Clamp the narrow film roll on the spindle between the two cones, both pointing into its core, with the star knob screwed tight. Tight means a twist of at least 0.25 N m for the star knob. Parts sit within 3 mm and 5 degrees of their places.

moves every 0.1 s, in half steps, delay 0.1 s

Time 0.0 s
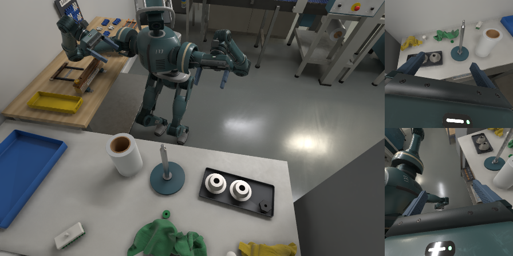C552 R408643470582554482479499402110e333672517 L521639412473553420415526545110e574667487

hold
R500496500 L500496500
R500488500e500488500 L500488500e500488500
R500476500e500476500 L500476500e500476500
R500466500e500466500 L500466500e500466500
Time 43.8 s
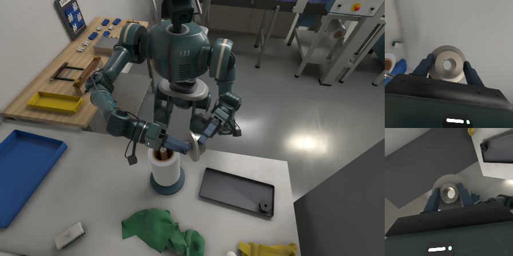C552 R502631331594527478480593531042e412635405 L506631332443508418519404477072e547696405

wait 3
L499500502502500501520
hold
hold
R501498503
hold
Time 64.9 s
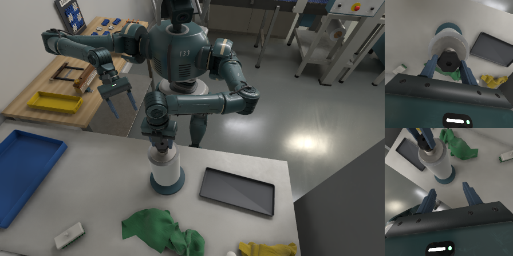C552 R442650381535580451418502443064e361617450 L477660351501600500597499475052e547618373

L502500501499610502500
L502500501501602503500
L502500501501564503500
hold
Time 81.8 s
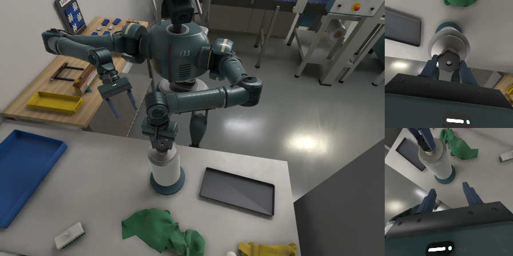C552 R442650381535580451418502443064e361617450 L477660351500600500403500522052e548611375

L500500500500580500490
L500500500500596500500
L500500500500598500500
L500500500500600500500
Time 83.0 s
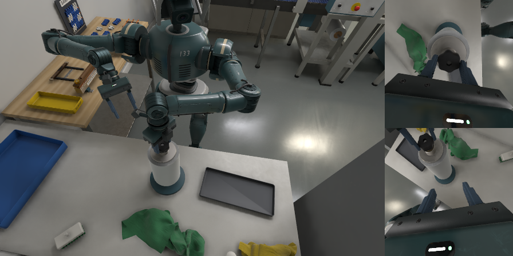C552 R442650381535580451418502443064e361617450 L477660351501600500569499573052e548617374

L499500502499600502500
L501500503499600502500
L501500503499600502500
L501500503501600503500
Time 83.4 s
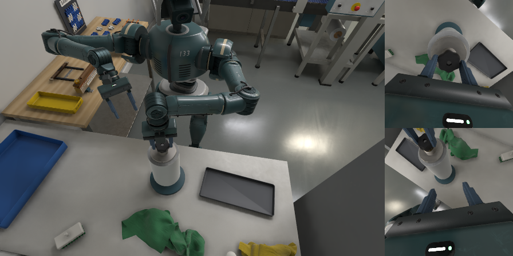C552 R442650381535580451418502443064e361617450 L477660351501600500600499506052e548619373

L501500503501596503500
L501500503501580503500
L502500501502560501500
L502500501502552501500
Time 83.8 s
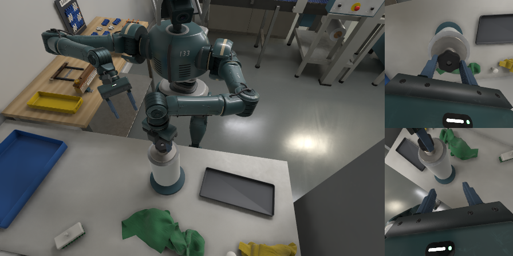C552 R442650381535580451418502443064e361617450 L477661351501600499580499440052e547621373

L504500502502546501500
L504500502502528501500
L504500502502510501500
hold
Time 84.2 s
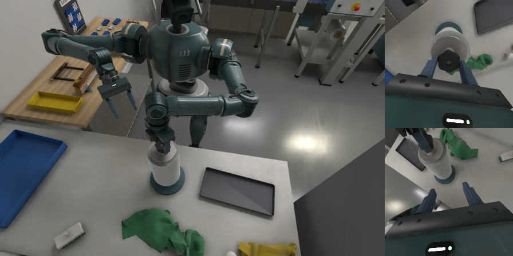C552 R442650381535580451418502443064e361617450 L477661351501600499565499424052e547621373

hold
L504500502502510501500
L504500502502522501500
L504500502502526501500
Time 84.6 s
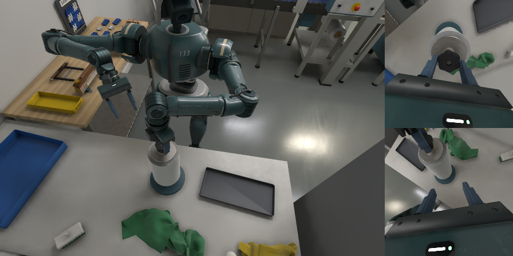C552 R442650381535580451418502443064e361617450 L477661351500600499560499420052e547621373

L504500502502526501500
L504500502502516501500
hold
hold
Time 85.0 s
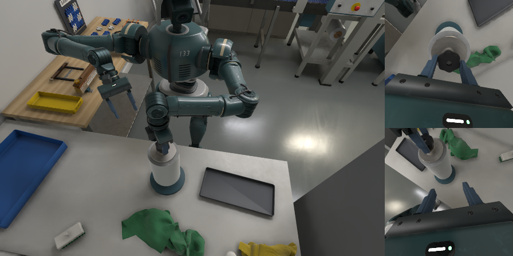C552 R442650381535580451418502443064e361617450 L477661351500600499547499412052e548622373

L504500502503464499512e504492502
L504500502503430499500
L504500502503416499500
L500500500502416501500
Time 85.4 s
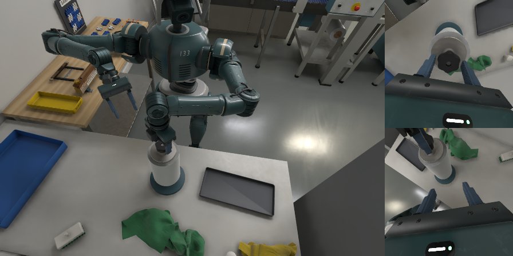C552 R442650381535580451418502443064e361617450 L477660351500600500573500432064e548621373

L498500499500416500500
L500500500500418500500
L500500500500418500500
L500500500500422500500
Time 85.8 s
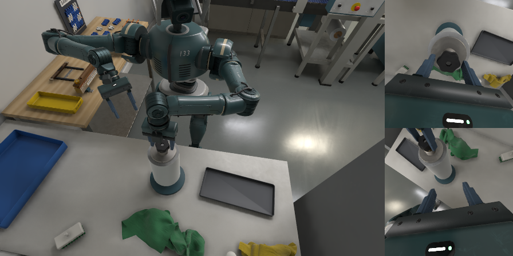C552 R442650381535580451418502443064e361617450 L477661351500600500599500489064e548620373

L500500500500452500500
L500500500500484500500
hold
hold
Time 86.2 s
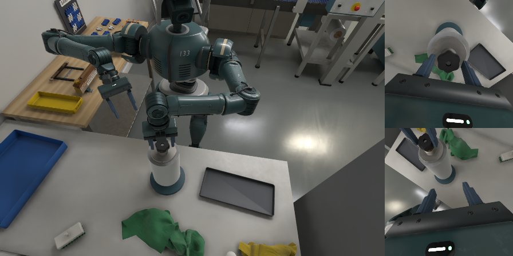C552 R442650381535580451418502443064e361617450 L477661351500600499598500518064e548619373

L500500500500500500460
L500500500500500500460
L500500500500500500460
L500500500500500500460
L502500501500500500490
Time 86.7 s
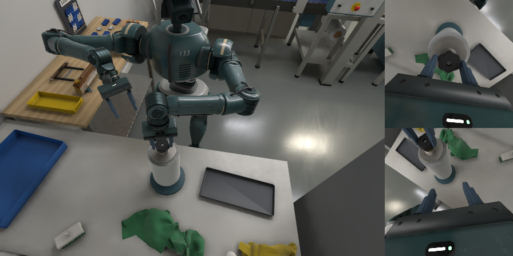C552 R442650381535580451418502443064e361617450 L477661351500600499598500519052e548619373

L502500501500500500490
L502500501500508500490
L502500501500518500500
L502500501500526500500
L502498501500528500500
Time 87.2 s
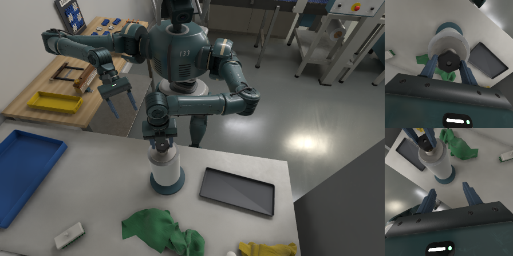C552 R442650381535580451418502443064e361617450 L477661351500600499599500512052e548619373

L502498501500522500500
hold
hold
L502498501500512500500
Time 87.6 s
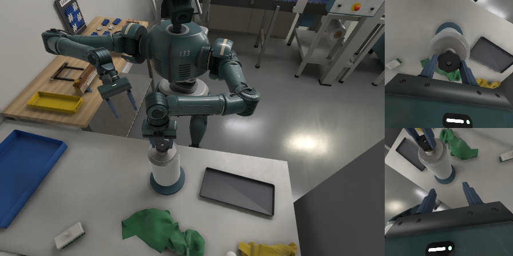C552 R442650381535580451418502443064e361617450 L477661351500600500600500498052e548620373

L502498501500524500500
L502498501500528500500
L502498501500526500500
L502498501500518500500e497492501
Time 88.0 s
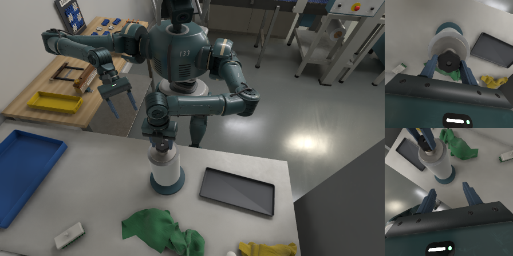C552 R442650381535580451418502443064e361617450 L477661351500600500599500484052e548620373

hold
hold
hold
L502498501500512500500
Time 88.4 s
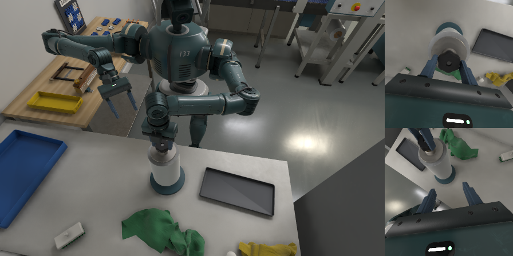C552 R442650381535580451418502443064e361617450 L477661351500600500597500477052e548619373

L502498501500524500500
L502498501500528500500
L502498501500526500500
L502498501500516500500
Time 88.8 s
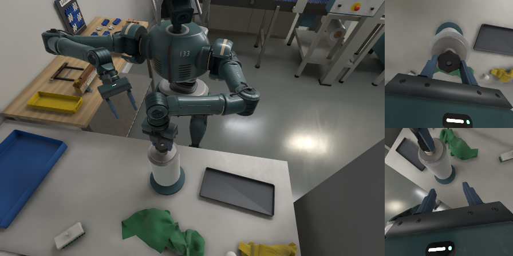C552 R442650381535580451418502443064e361617450 L477661351500600500593500463052e548620373

hold
hold
L502498501500512500500
L502498501500524500500
